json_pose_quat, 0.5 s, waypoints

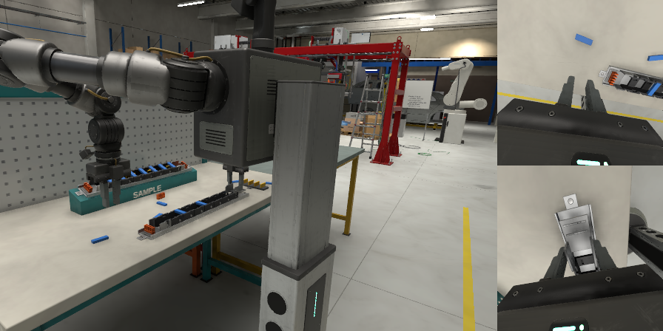R 397 -290 56, 0 0 -100, -99 -11 0, 49. L 353 300 146, 0 0 -100, 11 -99 0, 22. Base. Camera -505 712 476, 62 -75 -23, -76 -64 4
{"right": {"position": [0.397, -0.290, 0.056], "rotation": [0.002, 0.745, -0.667, 0.000], "gripper": 0.049}, "left": {"position": [0.353, 0.300, 0.146], "rotation": [0.000, -0.998, -0.055, 0.001], "gripper": 0.022}, "base": [0.000, 0.000, 0.000]}

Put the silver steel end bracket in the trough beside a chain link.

{"right": {"position": [0.397, -0.290, 0.034], "gripper": 0.039}, "left": {"position": [0.353, 0.300, 0.145]}}
